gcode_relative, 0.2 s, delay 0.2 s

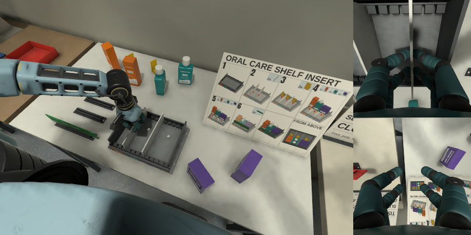R 342 -334 1155, 0 0 -100, 0 100 0, 30, tips 19 -23 131, 19 23 131, -19 23 131, -19 -23 131. L 363 300 919, -1 -1 -100, 2 100 -1, 0, tips 19 7 131, 19 -8 132, -19 -8 131, -19 8 131. Base. Head 22 57. Camera 118 26 1483, 51 20 -84, 37 -93 0

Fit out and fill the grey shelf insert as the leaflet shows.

T1 G91 G1 X0.0 Y0.0 Z0.0 A0.0 B0.0 C0.0 S30.1
T2 G91 G1 X0.0 Y0.0 Z0.0 A0.0 B0.0 C0.0 S6.1
T2 M100 (thumb) 0.0 2.0 0.1
T2 M100 (index) 0.0 -1.6 0.2
T2 M100 (middle) 0.0 -1.5 0.2
T2 M100 (ring) 0.0 1.5 0.1
